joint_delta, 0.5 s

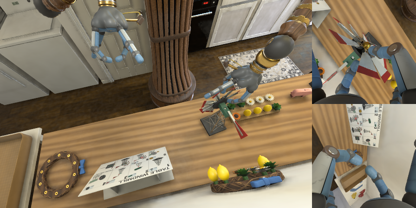R joints 78 80 -70 140 59 -99 102, 607 -400 1350, 62 -19 -76, 46 -70 54, 17, tips 0 -19 163, 146 0 158, 0 18 163, -146 0 157. L joints 34 103 -120 94 117 -41 50, 736 91 1094, 6 -36 -93, -99 -11 -2, 36, tips 0 28 179, 146 0 157, 0 -27 179, -146 0 158. Torso joints 503. Base. Camera 1043 -287 1754, -47 2 -88, 20 97 -9

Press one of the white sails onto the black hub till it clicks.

R501499499501499500500501t500500500i500500500m500500499r500500500 L486485486490486516508501t500500500i500500501m500500500r500500500 B500500500
